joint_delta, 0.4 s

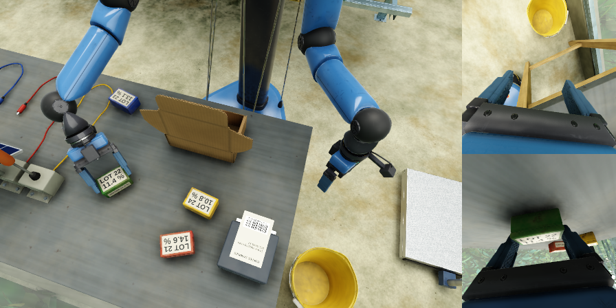R joints -1 42 35 42 -61 -77, 722 -75 840, 31 59 -74, -88 47 0, 82. L joints 38 8 97 2 -98 -152, 427 474 830, 12 4 -99, 90 -42 9, 94. Torso joints 694. Base. Camera 810 343 1537, -39 -21 -90, -46 89 0

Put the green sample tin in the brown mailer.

R505476573485460532490 L500499501500500500500 B500500500
